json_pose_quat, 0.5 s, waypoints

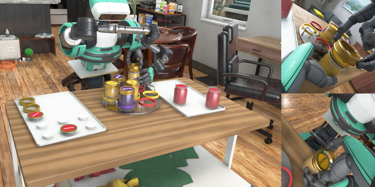R 420 -2 130, -1 0 -100, -99 -16 1, 65, tips 15 6 125, 24 86 126, 6 86 125, -10 43 56, -22 42 51. L 421 1 53, -32 -91 -25, -94 33 -1, 60, tips 15 -10 125, 21 -84 125, 5 -85 126, -13 -85 122, -27 -80 109. Base. Camera 1612 -965 580, -70 60 -37, 63 77 6
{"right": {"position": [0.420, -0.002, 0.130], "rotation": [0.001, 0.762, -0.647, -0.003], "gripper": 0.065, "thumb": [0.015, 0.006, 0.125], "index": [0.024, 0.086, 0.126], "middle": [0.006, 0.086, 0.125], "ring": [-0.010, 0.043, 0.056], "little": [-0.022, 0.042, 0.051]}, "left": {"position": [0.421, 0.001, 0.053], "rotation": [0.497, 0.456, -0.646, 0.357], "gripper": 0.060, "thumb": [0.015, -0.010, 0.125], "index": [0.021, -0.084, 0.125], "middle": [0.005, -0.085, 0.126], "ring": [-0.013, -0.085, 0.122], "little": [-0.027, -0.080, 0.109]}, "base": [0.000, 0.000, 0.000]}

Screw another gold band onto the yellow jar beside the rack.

{"right": {"position": [0.422, -0.003, 0.108], "rotation": [0.003, 0.740, -0.672, -0.007], "gripper": 0.051, "thumb": [0.016, 0.022, 0.124], "index": [0.023, 0.080, 0.126], "middle": [0.006, 0.076, 0.124], "ring": [-0.010, 0.044, 0.055], "little": [-0.021, 0.041, 0.051]}, "left": {"rotation": [0.499, 0.456, -0.644, 0.357], "gripper": 0.045, "thumb": [0.018, -0.051, 0.115], "index": [0.020, -0.062, 0.123], "middle": [0.004, -0.072, 0.123], "ring": [-0.013, -0.079, 0.121], "little": [-0.028, -0.080, 0.109]}}
